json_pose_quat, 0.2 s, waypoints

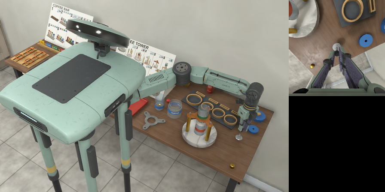R 563 -562 115, 0 0 -100, 87 -50 0, 12. Base. Camera -608 -697 1253, 63 40 -66, 55 -83 2
{"arm": {"position": [0.563, -0.562, 0.115], "rotation": [0.000, 0.866, 0.500, -0.001], "gripper": 0.012}, "base": [0.000, 0.000, 0.000]}

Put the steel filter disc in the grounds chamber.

{"arm": {"position": [0.563, -0.561, 0.125], "gripper": 0.008}}
